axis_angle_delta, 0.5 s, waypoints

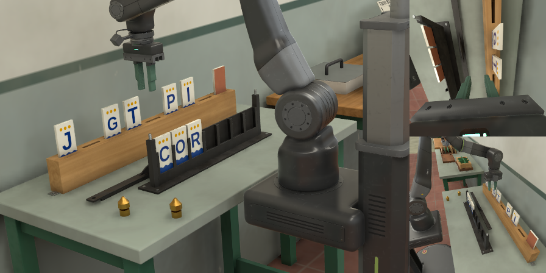R 562 11 217, -1 0 -100, 100 1 -1, 30. Base. Camera -732 1320 671, 61 -73 -32, -78 -62 -7

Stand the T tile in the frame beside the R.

position: 6.3 0.6 -4.3; rotation: 0.29 -0.95 0.11 0.4
base: 0.0 0.0 0.0
